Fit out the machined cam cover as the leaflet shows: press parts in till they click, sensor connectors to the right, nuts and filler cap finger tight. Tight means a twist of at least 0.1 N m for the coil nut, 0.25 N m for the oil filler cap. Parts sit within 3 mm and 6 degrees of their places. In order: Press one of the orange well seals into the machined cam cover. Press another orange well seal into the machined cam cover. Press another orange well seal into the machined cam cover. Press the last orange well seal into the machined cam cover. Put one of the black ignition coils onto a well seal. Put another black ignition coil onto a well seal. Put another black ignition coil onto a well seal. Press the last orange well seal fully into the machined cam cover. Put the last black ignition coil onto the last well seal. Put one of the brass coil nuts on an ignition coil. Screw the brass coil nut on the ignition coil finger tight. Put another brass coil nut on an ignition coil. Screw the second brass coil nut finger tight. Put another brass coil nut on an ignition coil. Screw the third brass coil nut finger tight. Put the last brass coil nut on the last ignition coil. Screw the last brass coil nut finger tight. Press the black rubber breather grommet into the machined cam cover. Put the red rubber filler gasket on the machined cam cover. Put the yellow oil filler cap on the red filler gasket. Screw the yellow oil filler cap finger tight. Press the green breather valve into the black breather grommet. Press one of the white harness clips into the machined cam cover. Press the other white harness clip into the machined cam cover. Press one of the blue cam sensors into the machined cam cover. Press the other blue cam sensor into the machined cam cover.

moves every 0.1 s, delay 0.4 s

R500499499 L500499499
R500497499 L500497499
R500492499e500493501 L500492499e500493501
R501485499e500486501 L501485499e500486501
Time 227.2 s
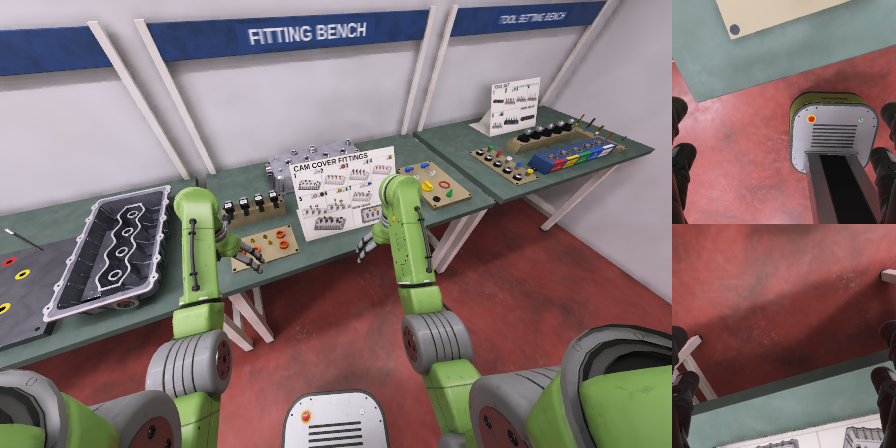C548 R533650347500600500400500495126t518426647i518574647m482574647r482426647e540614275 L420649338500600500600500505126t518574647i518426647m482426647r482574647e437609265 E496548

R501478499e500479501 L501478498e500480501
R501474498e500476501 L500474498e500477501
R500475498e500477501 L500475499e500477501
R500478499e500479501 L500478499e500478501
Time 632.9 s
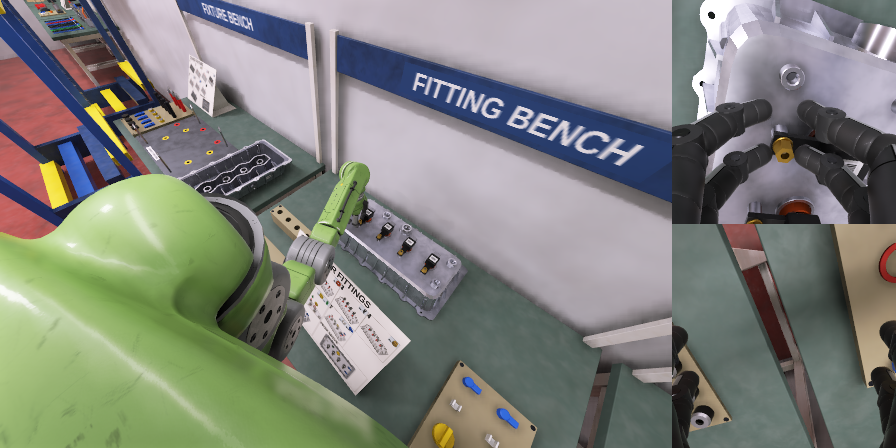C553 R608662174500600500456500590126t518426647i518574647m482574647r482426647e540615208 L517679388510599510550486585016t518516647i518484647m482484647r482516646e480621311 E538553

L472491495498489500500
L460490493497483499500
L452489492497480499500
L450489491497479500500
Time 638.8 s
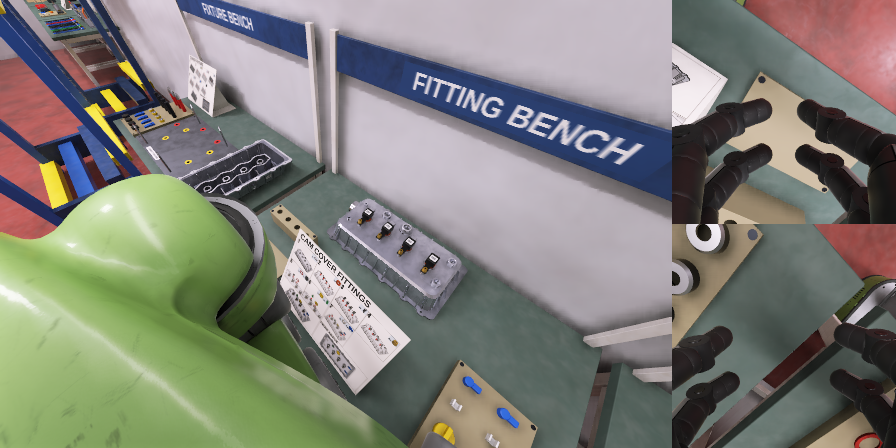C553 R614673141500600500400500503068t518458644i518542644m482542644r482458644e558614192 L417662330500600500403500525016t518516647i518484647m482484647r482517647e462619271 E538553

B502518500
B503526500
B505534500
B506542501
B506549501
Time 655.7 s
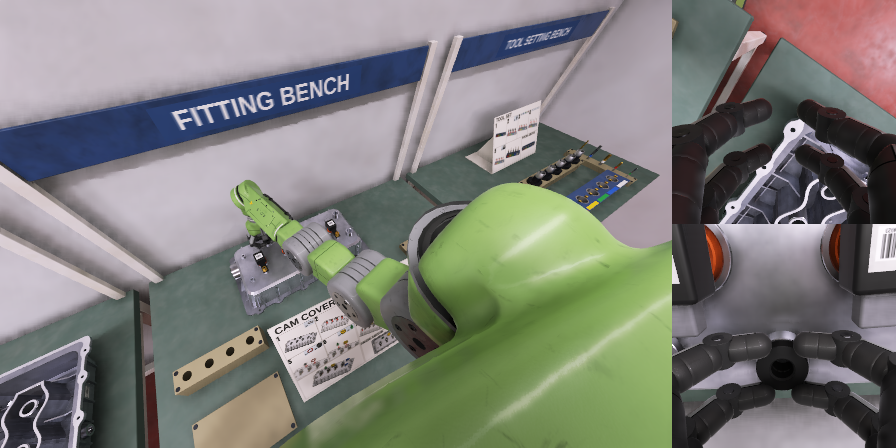C551 R429687373501600500412501453013t519485630i518514631m482512631r482486631e481613318 L378663179500600500452500412016t518516647i518484647m482484647r482517647e447619209 E462552

R502501499500500500500
R502499499
R502497499
hold
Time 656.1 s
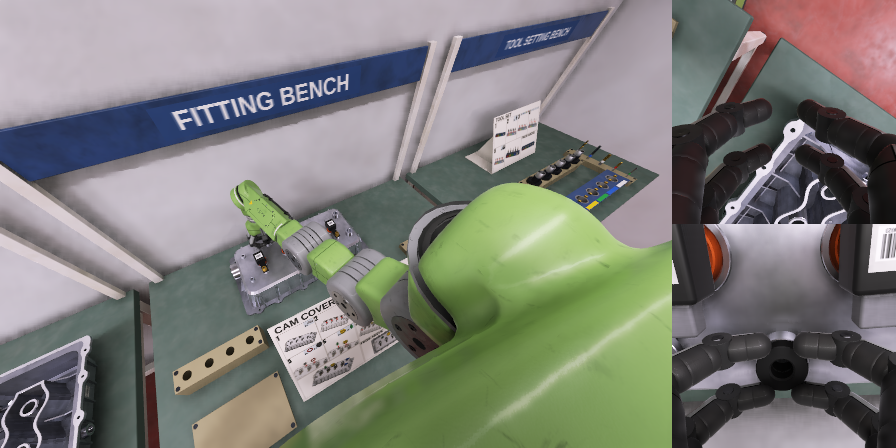C551 R428687374501600500412501453013t519485630i518514631m482512631r482486631e480613318 L378663179500600500452500412016t518516647i518484647m482484647r482517647e447619209 E462552

hold
hold
hold
R502500499
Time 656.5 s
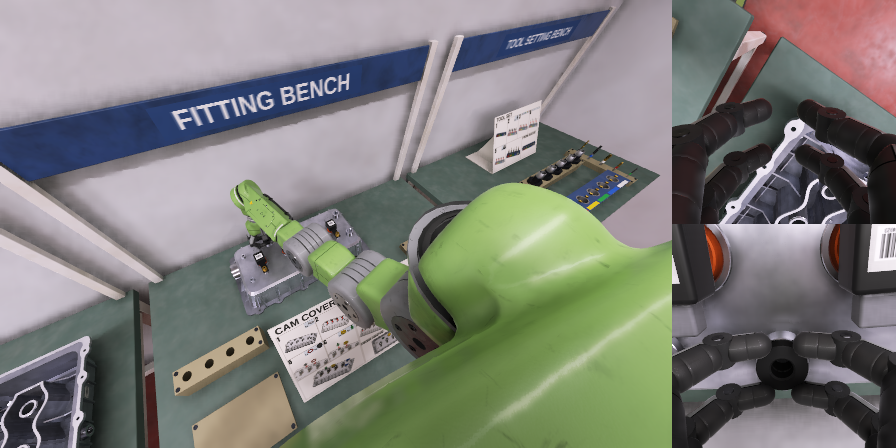C551 R429686373501600500412501453013t519485631i518514631m482512631r482486631e481613317 L378663179500600499452500412016t518516647i518484647m482484647r482517647e447619208 E462552

R502503499
hold
hold
R502502500
R502501499t500502499i501494497m501494497r501508496
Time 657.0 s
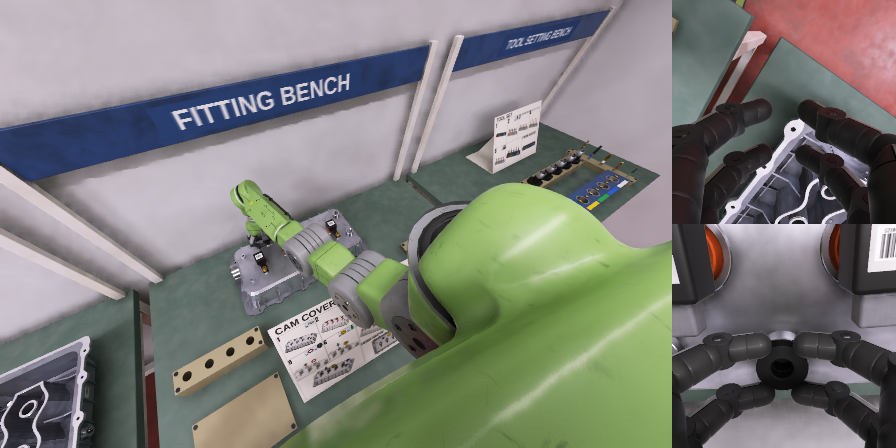C551 R429687373501600500412501453013t519485631i518514631m482512631r482486631e481613317 L378663179500600500452500412016t518516647i518484647m482484647r482517647e447619208 E462552

Rt500501500i500498499m500498499r500503499
Rt500499500i500501500m500501500r500499500
Rt500498500
Rt500497500i500502500m500502500r500497500
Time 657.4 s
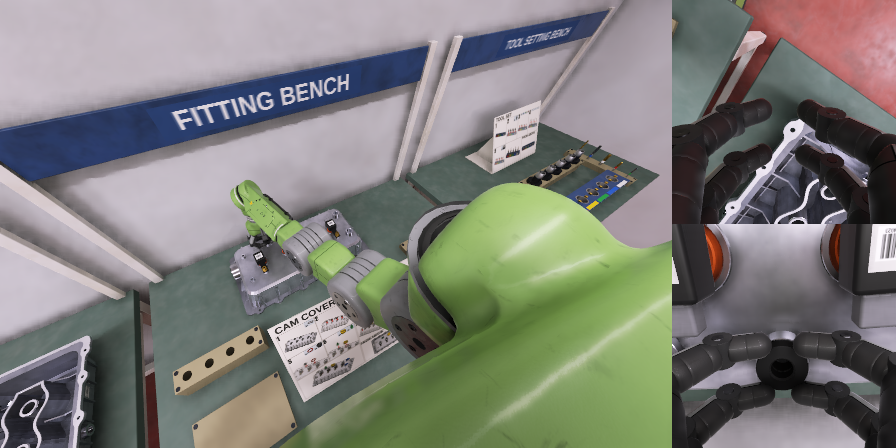C551 R429687373501600500412501453013t519485630i518514631m482512631r482486631e481613318 L378663179500600500452500412016t518516647i518484647m482484647r482517647e447619209 E462552

Rt500497500i500503500m500503500r500497500
Rt500494500i500507500m500508500r500493500
Ri500508500m500511500r500491500
Ri500506500m500510500r500494500
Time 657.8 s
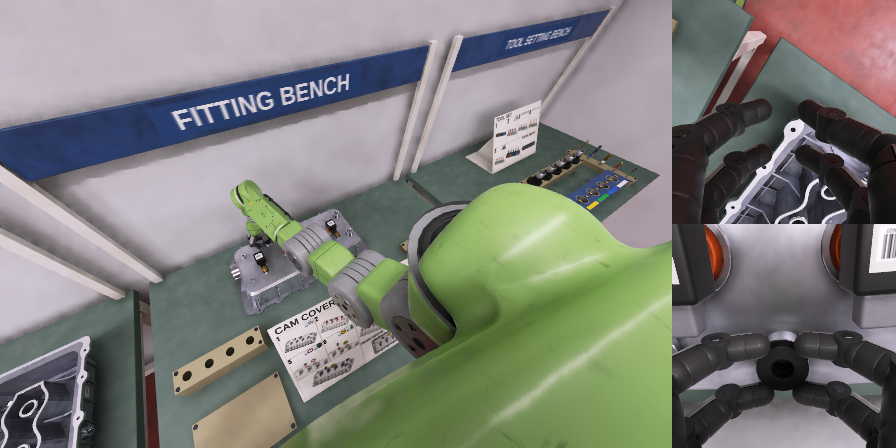C551 R429687373501600500412501453015t519484630i518515631m482513631r482485631e481613317 L378663179500600500452500412016t518516647i518484647m482484647r482517647e447619209 E462552

R501498500i500503500m500504500r500498500
hold
Rm500499500
Rm500499500
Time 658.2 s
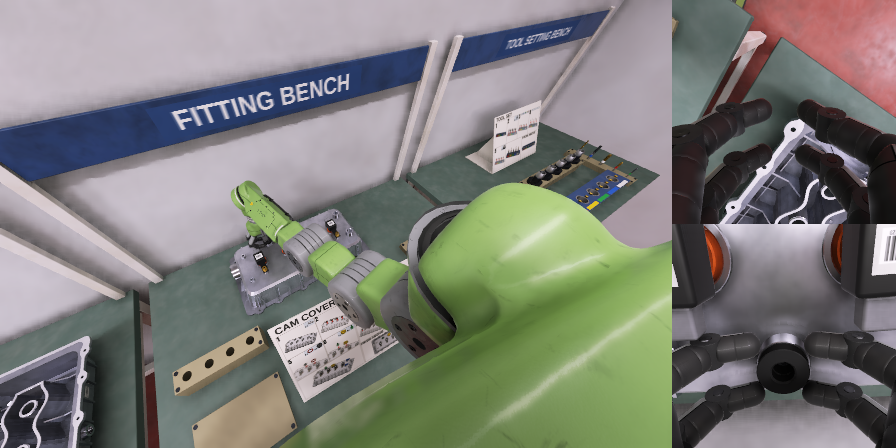C551 R429687373501600500412501453028t519478630i518522631m482522631r482477631e481613317 L378663179500600500452500412016t518516647i518484647m482484647r482517647e447619208 E462552

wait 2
R502488499t500497500i500503500m500502500r500497500
R506477499t500492501i500508500m500508500r500492500
R520475498e515502494
R536478496t500495500e525508489
